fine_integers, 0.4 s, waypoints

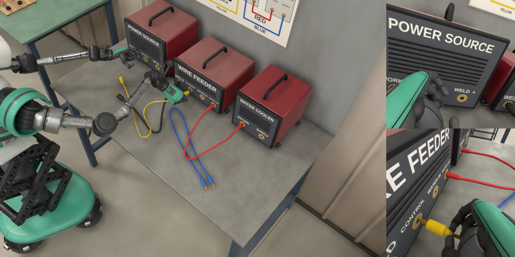R 672 -522 42, 50 4 -87, -12 -99 -11, 0, tips 18 35 106, 19 55 109, 7 45 63, -11 43 56, -22 42 51. L 689 -225 113, 21 -80 -57, -98 -14 -16, 25, tips 16 -19 107, 17 -74 108, 6 -44 75, -10 -40 66, -22 -39 60. Base. Camera -339 -1255 1398, 51 33 -79, 57 -82 2
67169,-52159,4197,-29518,2242,-7865,7,1763,3511,10640,1857,5545,10881,676,4490,6272,-1063,4297,5591,-2239,4156,5054,68873,-22498,11290,17562,-16583,10723,2471,1599,-1914,10670,1662,-7391,10766,597,-4379,7474,-1011,-4008,6577,-2176,-3948,5964,0,0,0

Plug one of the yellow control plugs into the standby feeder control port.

67269,-51877,4555,-29520,2231,-7866,0,1824,3988,10446,1955,5011,10608,673,4489,6317,-1077,4310,5581,-2134,4158,5169,68872,-22495,11284,17562,-16581,10721,2435,1640,-1946,10631,1664,-7387,10771,598,-4332,7466,-1013,-4011,6584,-2134,-3967,5987,0,0,0
